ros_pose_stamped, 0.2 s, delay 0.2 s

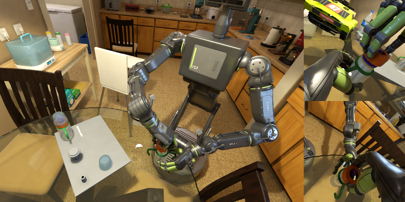R 507 34 152, 0 0 -100, -35 94 0, 48, tips 15 15 124, 24 77 126, 6 77 125, -10 42 56, -22 42 51. L 504 46 59, 24 -88 -42, -97 -26 -1, 53, tips 16 -13 124, 21 -81 126, 5 -81 126, -12 -78 122, -28 -76 109. Base. Camera 855 182 693, -65 -42 -64, -60 80 8
right_pose: {position: {x: 0.5070, y: 0.0343, z: 0.1520}, orientation: {x: -0.178, y: 0.984, z: 0.001, w: 0.001}}
right_gripper: {position: 0.0476}
right_thumb: {thumb_x: 0.0152, thumb_y: 0.0145, thumb_z: 0.1243}
right_index: {index_x: 0.0236, index_y: 0.0773, index_z: 0.1255}
right_middle: {middle_x: 0.0061, middle_y: 0.0769, middle_z: 0.1254}
right_ring: {ring_x: -0.0104, ring_y: 0.0423, ring_z: 0.0558}
right_little: {little_x: -0.0221, little_y: 0.0418, little_z: 0.0507}
left_pose: {position: {x: 0.5040, y: 0.0455, z: 0.0591}, orientation: {x: 0.667, y: -0.515, z: 0.429, w: 0.326}}
left_gripper: {position: 0.0532}
left_thumb: {thumb_x: 0.0156, thumb_y: -0.0128, thumb_z: 0.1244}
left_index: {index_x: 0.0208, index_y: -0.0809, index_z: 0.1256}
left_middle: {middle_x: 0.0048, middle_y: -0.0810, middle_z: 0.1256}
left_ring: {ring_x: -0.0123, ring_y: -0.0778, ring_z: 0.1216}
left_little: {little_x: -0.0277, little_y: -0.0763, little_z: 0.1093}
base: {forward: 0.0000, left: 0.0000, turn_left: 0.000}

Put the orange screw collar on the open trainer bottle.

right_pose: {position: {x: 0.5069, y: 0.0357, z: 0.1498}, orientation: {x: -0.178, y: 0.984, z: 0.001, w: 0.000}}
right_gripper: {position: 0.0326}
right_thumb: {thumb_x: 0.0156, thumb_y: 0.0323, thumb_z: 0.1215}
right_index: {index_x: 0.0226, index_y: 0.0679, index_z: 0.1243}
right_middle: {middle_x: 0.0061, middle_y: 0.0673, middle_z: 0.1231}
right_ring: {ring_x: -0.0106, ring_y: 0.0425, ring_z: 0.0556}
right_little: {little_x: -0.0217, little_y: 0.0418, little_z: 0.0505}
left_pose: {position: {x: 0.5034, y: 0.0455, z: 0.0566}, orientation: {x: 0.668, y: -0.515, z: 0.427, w: 0.326}}
left_gripper: {position: 0.0382}
left_thumb: {thumb_x: 0.0138, thumb_y: -0.0388, thumb_z: 0.1194}
left_index: {index_x: 0.0197, index_y: -0.0659, index_z: 0.1237}
left_middle: {middle_x: 0.0050, middle_y: -0.0729, middle_z: 0.1244}
left_ring: {ring_x: -0.0119, ring_y: -0.0740, ring_z: 0.1208}
left_little: {little_x: -0.0276, little_y: -0.0766, little_z: 0.1093}
